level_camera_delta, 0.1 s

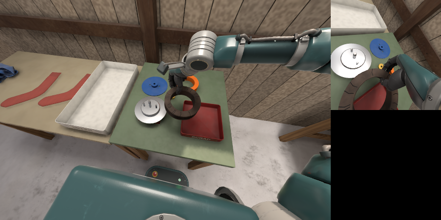R 47 371 335, 5 99 -13, -38 14 91, 19, tips 16 29 124, 24 63 125, 7 64 125, -10 43 56, -22 42 51. Base. Camera 1383, 0 85 52, 100 0 0

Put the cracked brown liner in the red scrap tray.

R559506485499494499485t502528489i498487496m499485494r500499500l501500500 B500500500
